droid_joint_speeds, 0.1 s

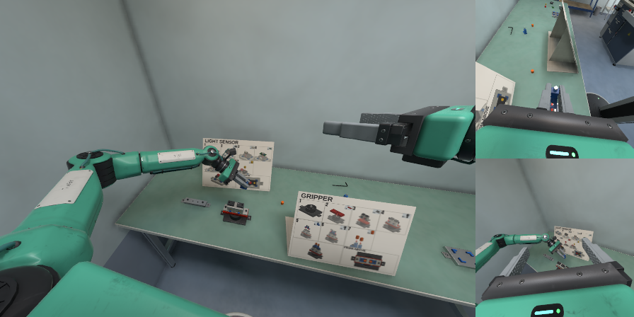R joints 70 38 -21 142 -107 86 46, 436 -99 1507, 64 70 -32, 71 -69 -11, 110. L joints 73 46 -92 90 -48 46 -75, 611 117 1090, -3 -81 -58, -100 3 0, 15. Torso joints 835. Base. Head 15 40. Camera 138 27 1636, 74 20 -64, 26 -96 0

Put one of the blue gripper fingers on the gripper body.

[-0.02, 0.01, 0.01, -0.01, 0.01, -0.01, -0.02, 0.00, 0.00, -0.01, 0.00, -0.01, 0.00, 0.00, 0.00, 1.00, 0.000, -0.087, 0.152, 0.23, 0.00, 0.00]
